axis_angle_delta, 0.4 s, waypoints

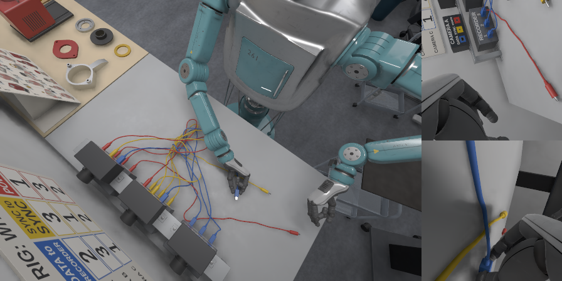R 494 193 12, 70 44 -56, -51 86 4, 4, tips 15 35 124, 16 63 125, 7 45 63. L 423 453 145, 49 68 -54, -81 59 0, 13, tips 15 -27 124, 15 -67 125, 6 -43 74. Base. Camera 658 155 809, -31 -20 -93, -63 78 4

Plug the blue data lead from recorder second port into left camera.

right position: -1.6 -1.3 5.0; gripper: 1.3; thumb: 0.0 -0.8 0.0; index: 0.0 0.4 0.0; middle: -0.1 -0.2 0.8
left position: 1.9 -8.7 -1.0; rotation: -0.02 0.07 -1.00 10.2; gripper: 1.3; thumb: 0.0 0.1 -0.1; index: 0.0 -0.1 -0.1; middle: 0.0 0.0 -0.1
base: 0.0 0.0 0.0
